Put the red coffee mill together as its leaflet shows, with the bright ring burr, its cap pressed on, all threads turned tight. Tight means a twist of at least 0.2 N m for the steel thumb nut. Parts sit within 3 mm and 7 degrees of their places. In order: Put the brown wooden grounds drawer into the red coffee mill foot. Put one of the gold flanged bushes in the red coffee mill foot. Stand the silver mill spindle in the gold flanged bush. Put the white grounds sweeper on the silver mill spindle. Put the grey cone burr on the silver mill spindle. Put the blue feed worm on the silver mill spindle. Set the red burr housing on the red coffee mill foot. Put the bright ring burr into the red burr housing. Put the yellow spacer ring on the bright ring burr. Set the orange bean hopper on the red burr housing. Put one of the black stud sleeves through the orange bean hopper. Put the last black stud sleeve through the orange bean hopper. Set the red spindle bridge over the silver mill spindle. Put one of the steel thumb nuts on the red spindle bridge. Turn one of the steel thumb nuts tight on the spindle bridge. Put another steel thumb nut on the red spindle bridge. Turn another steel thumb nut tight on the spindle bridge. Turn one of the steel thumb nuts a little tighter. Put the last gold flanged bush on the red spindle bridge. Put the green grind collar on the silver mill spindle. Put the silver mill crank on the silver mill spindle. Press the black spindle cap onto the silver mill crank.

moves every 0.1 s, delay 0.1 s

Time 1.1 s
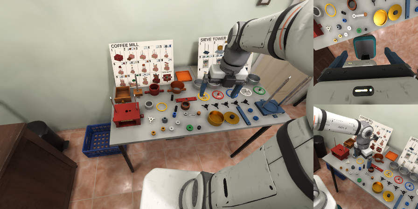C550 R561599348500600501600500493110e542509263

hold
B504500504
B514500514
B525501527
R499501503 B530501537
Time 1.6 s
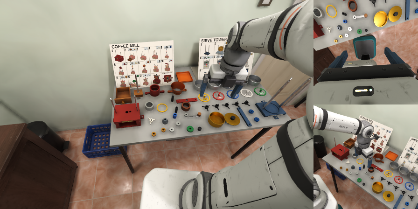C550 R561599348500600501600500492110e542509263

B527500537
B517500529
hold
hold
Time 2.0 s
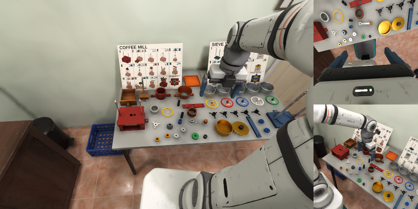C551 R560599348500600501600500492110e542509263

R501499498
hold
hold
hold
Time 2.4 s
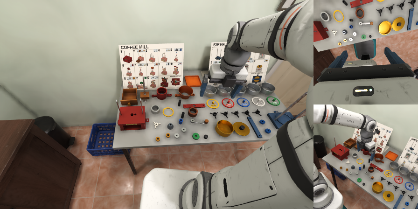C550 R561599348500600501600500492110e542509263

hold
R492504504 B500500500
R483509508500499500500
R470516514
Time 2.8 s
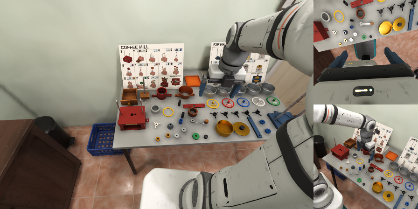C550 R557601350500600501600500493110e542509265

R462521517500498500500
R455525521
R452527522500498500500
R450527523500498501500
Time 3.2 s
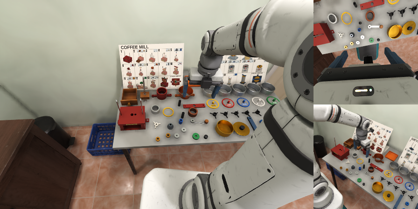C550 R538611359501600501600499496110e542509275

R450527523500498501500
R451527523500498501500
R450527523
R450527523501498500500
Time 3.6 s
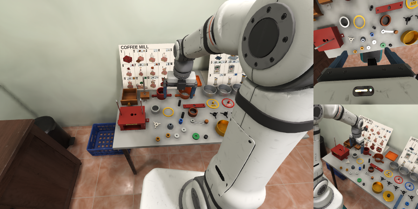C550 R518622368500600500600500498110e536513290

R450527523501498500500
R451527523500498501500
R451527524500498501500
R451527524500498501500
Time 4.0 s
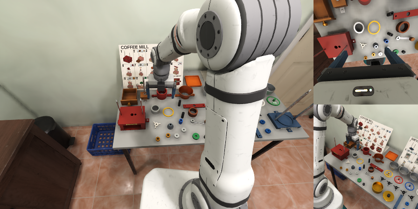C550 R501632376500600500600500500110e526519305

R450527523501498501500
R450527523501498501500
R451527523501498500500
R451527524500498500500
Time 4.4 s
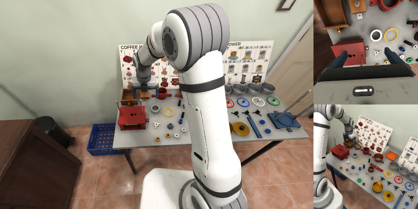C550 R481642385500600501600500503110e514530318

R451527524500498501500
R454525522500498501500
R459523519
R469517515501499500500
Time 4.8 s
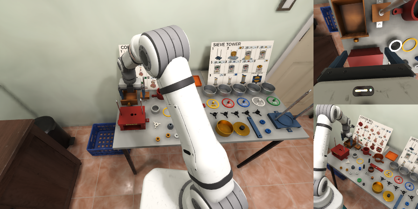C550 R462652393500600500600500506110e502543328

R478512510
R489505506501499501500
R495502502500499501500
hold
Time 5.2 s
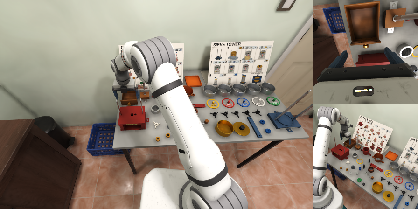C550 R456656396500600501600500507110e498548330

R500500500
hold
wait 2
R500504501
R501508502
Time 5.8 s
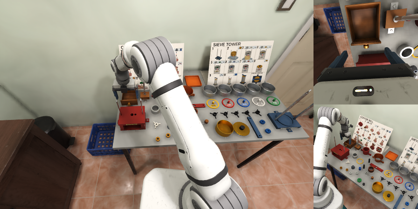C550 R456656397499600501600501507110e498548330

R501512503
R501514503500501500500
R501517501
R501519500
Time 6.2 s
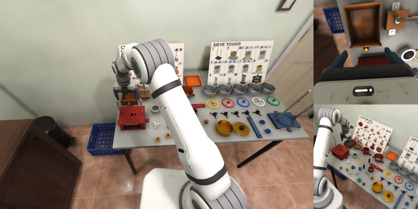C550 R456662398499600500600501506110e497552333

R500523500
R500524500
R500521500
R500515500
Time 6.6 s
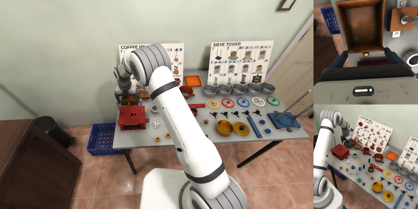C550 R456670398499600500600501506110e496556335

R500508500
hold
hold
R500499499500500500485
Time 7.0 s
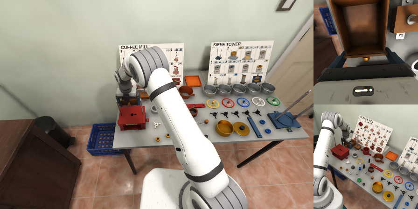C550 R456673398499600501600501506110e495558336

hold
R500500500
hold
hold
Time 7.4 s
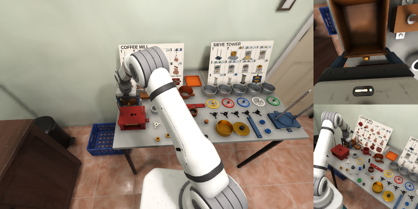C550 R456673398499600500600501506105e495558336

hold
R500491500
R500481500
R500466500
R500456499
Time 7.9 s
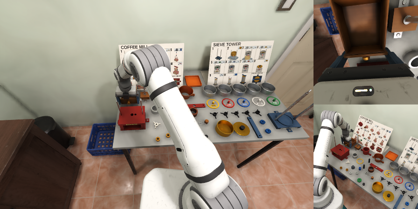C550 R456664398499600500600501506105e497554334

R500447499
R500444496
R501444492
R503445486
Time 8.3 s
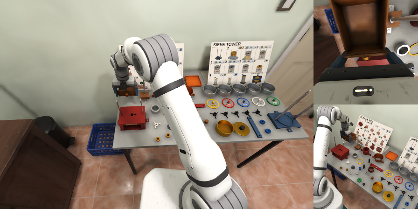C550 R457645396499600501600501506105e501543327

R504447478
R505450472
R506456465
R508462459
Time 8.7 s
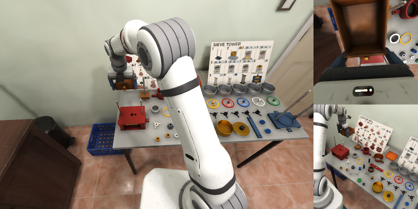C550 R459625385499600501600501506105e507530314

R510469453
R510474450
R510478448
R510480448
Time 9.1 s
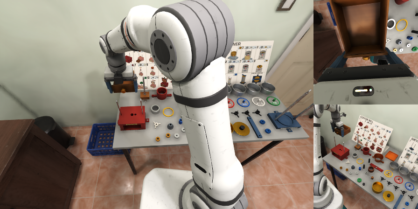C550 R463614366499600501600501506105e515519298

R510485450
R509491455
R506505466
R504517477
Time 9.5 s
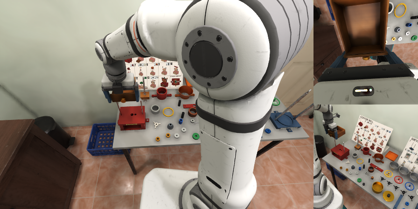C550 R467612347499600501600501506105e522513285

R502523488
R501520495
R500512499
R500506500
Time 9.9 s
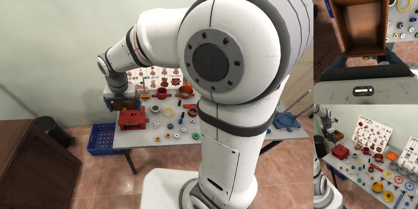C550 R467619344499600500600501506105e521514286

hold
hold
hold
R501500492
R501502481
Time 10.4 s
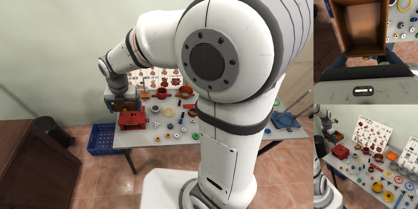C550 R467619344499600500600501506105e521513285

R502506468
R503513460
R503524458
R503534461
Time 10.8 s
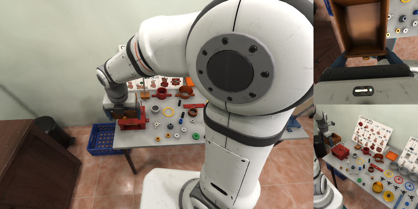C550 R468625329499600501600501506105e524512279

R502542470
R502547480
R501550490
R500551496
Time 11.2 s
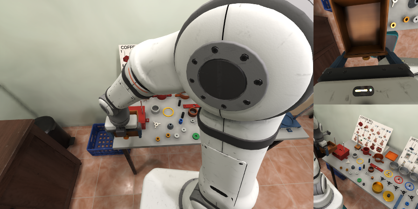C550 R469641321499600500600501506105e516514284

R500552499
R501551500
R501546500
R500538501
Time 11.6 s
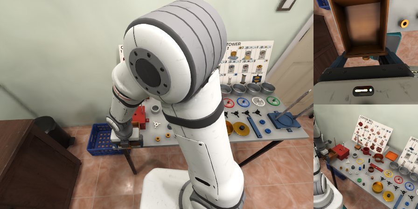C550 R469662320499600500600501506105e501523295

R500526505
R500515509
R500505510
R500501507
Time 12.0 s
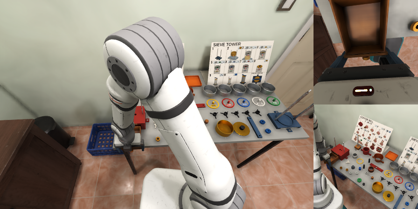C550 R469672323499600500600501506105e496528300

R499499506
R499499505
hold
hold
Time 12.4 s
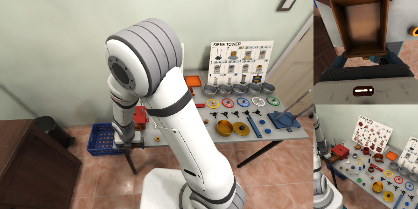C550 R468672325499600500600501506105e496528301

hold
R500500510
R499500521
R498500533
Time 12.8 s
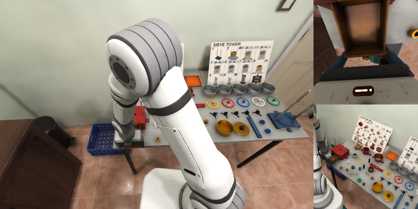C550 R468672330499600500600501506105e497529303

R498500538
R498500539501500500500
R498500536
R499500526
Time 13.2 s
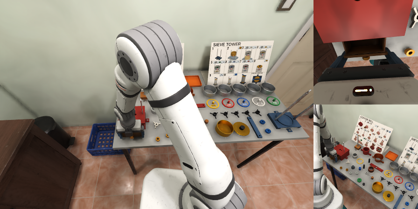C550 R467672345499600500600501506105e498532310

R499500517
R499501511
R499501509
R500500506
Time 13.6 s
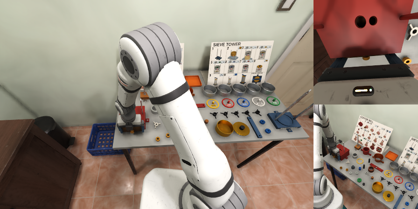C550 R467672349499600501600501506105e498534313

hold
hold
R500500500500500500510
hold
hold
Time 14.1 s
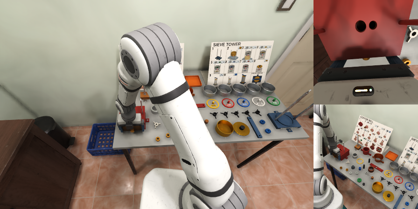C550 R467672350499600500600501506105e498534314

hold
hold
hold
R500492496
R500484492
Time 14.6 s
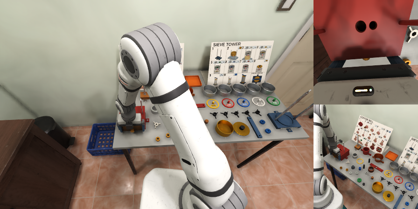C550 R467671349499600500600501506110e498534313

R500472491
R501465494500501500500
R506463496500506500500
R512468496500515500460
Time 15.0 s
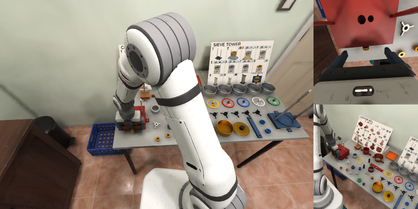C550 R468659347499600501600501503110e504526305

R521478494500527500460
R529488492500538500460
R536496490500545500460
R538499490500549500460
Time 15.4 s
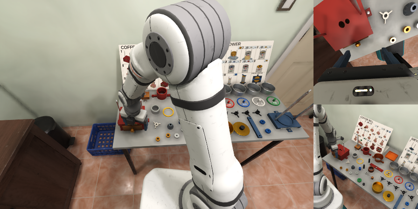C550 R478653344499600501590502457084e513520300

R539501489500550500460
R538502489500549500463
R537504489499547499500
R534509491499544499500
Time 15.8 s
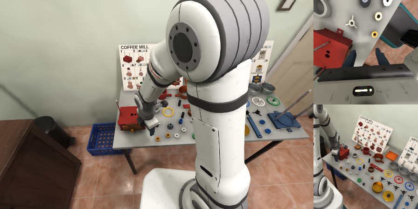C550 R496654339499600501536501407044e520517297

R527519493500535499500
R519527495500524500500
R509527497500512500500
R503521499
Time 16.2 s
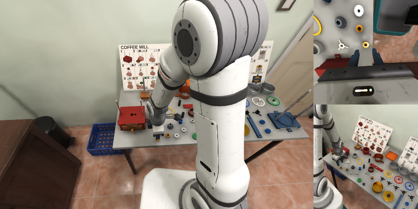C550 R502664338499600501506501400038e520520304

R501512499
R500505500
R500501500500500500500
hold
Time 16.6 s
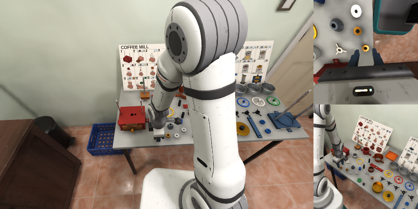C550 R502666338499600501507501400038e518522307

hold
R500508500
R500517501
R500521501
R500518500
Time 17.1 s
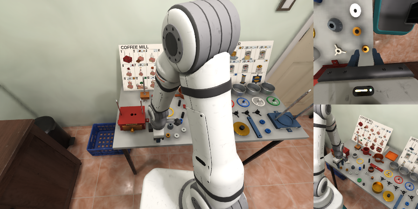C550 R502671338500600501507501400038e516525312

R500511499
R500505500
hold
hold
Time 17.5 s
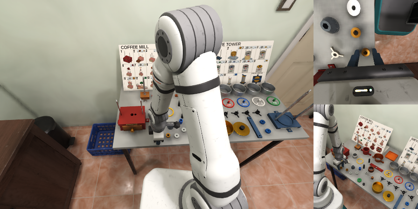C550 R502675338500600501507501400038e514527314

R500500500500500500475
hold
hold
hold
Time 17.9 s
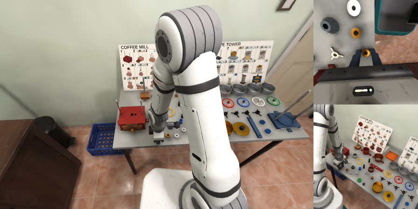C550 R502675338500600501507501400023e514527315

hold
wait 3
R498490502
R495480504
R491466507
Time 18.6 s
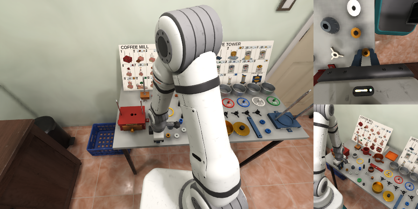C550 R501671338500600501507501400023e516525311

R489456509
R487447511
R486444512
R484444513
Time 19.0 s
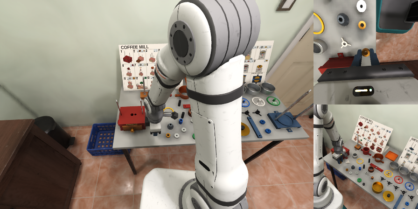C550 R497654342499600501507501400023e523516297

R483445514
R480447516
R477450519
R471459524
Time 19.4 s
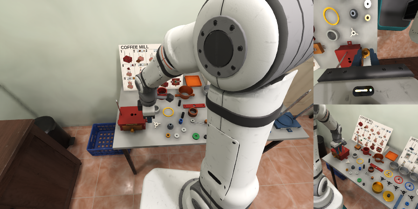C550 R489629349500600501507501400023e527513287

R468471527
R471487525
R476500521
R478510518
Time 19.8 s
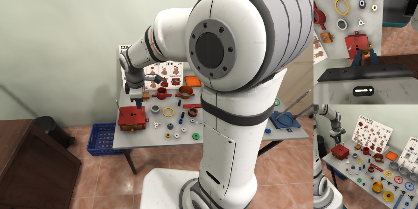C550 R479622357500600500507500400023e522515293

R477518519
R477531519
R479542518
R485547513
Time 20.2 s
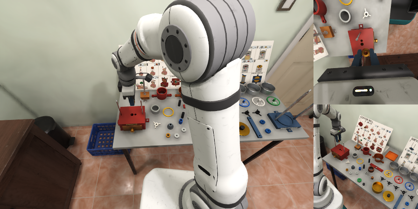C550 R468633365500600500507500400023e512522304

R491546508
R497536503
R499525500
R500513500
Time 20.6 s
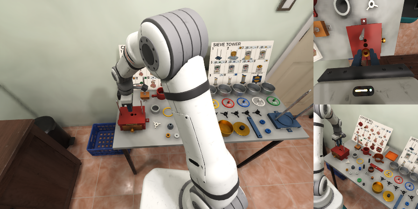C550 R466649368500600500507500400023e506529311

R500506500
hold
hold
hold
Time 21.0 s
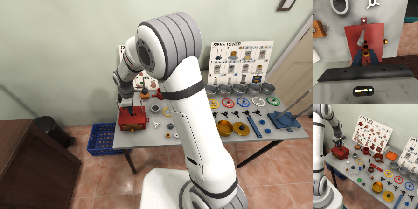C550 R466650368499600501507501400023e506529312

hold
R500508499
R500515499
R500517500
R500513501
R501510500
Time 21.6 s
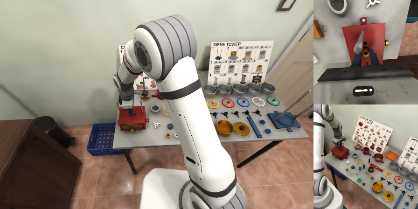C550 R466655368500600500507500400023e504532315

R500509500
hold
hold
hold
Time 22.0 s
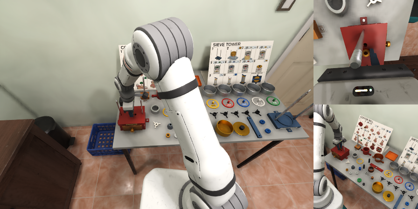C550 R466657368499600501507501400023e503533316

R500504499500500500510
R500504499500500500506
hold
hold
R500499500
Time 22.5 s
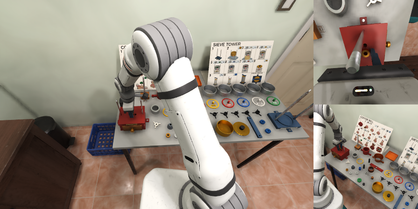C550 R466659368499600501507501400029e503533316

R500493500
R500488501
R500489501
hold
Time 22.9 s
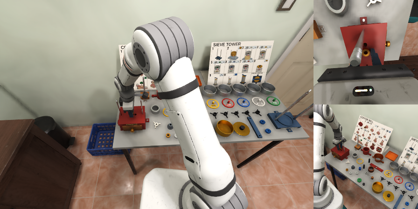C550 R466656368499600501507501400029e504531315

R500499500
R500499500500500500485
hold
hold
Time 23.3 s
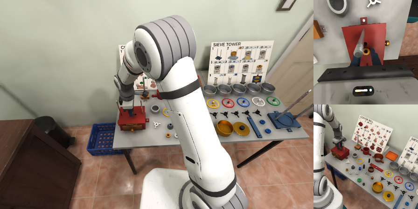C550 R466655368499600501507501400025e504531314

hold
hold
hold
R500501500
R500504500
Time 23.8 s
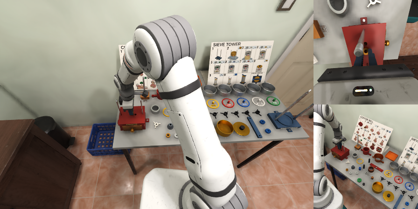C550 R466655368499600501507501400014e504531314

R500507500
R500509500
R501513500
R501516500
